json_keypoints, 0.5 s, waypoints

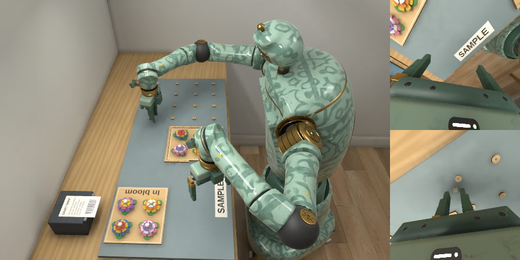R 643 -112 51, 0 -1 -100, -26 -96 1, 24. L 398 331 138, -1 0 -100, -87 -49 1, 110. Base. Camera 407 907 924, 4 -73 -68, -100 -4 -2
{"right": {"points": [643.4, -110.6, 170.7, 649.2, -90.3, 50.5, 637.6, -133.0, 50.9]}, "left": {"points": [399.1, 331.6, 258.3, 341.8, 299.2, 138.7, 454.9, 363.4, 137.9]}, "base": [0.0, 0.0, 0.000]}

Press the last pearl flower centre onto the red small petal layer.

{"right": {"points": [642.1, -109.5, 149.7, 649.1, -90.0, 29.4, 634.7, -132.4, 30.0]}, "left": {"points": [399.2, 331.5, 258.2, 341.9, 299.1, 138.6, 454.9, 363.4, 137.8]}, "base": [0.0, -0.1, 0.000]}
